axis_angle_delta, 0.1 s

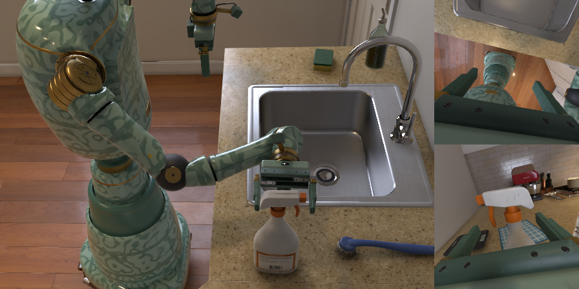R 541 -473 205, -4 -100 2, -100 4 2, 110. L 347 -35 296, 0 0 -100, 0 -100 0, 110. Camera 476 -1211 1113, -7 72 -70, 100 5 -5

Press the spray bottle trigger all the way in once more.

right position: 0.2 4.7 -0.1; rotation: -0.48 -0.77 -0.41 0.1
left position: 0.0 0.0 0.0
